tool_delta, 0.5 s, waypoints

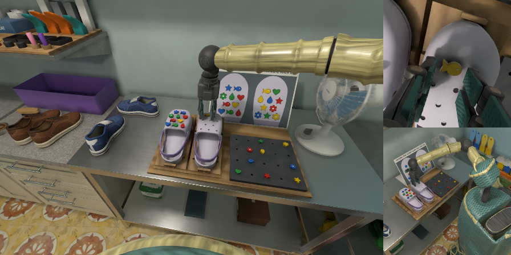R 66 448 587, 0 100 -1, 99 0 -17, 35. Base. Camera 614, 0 67 74, 100 0 0

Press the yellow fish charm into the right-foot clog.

R495500493500490500500 B500500500
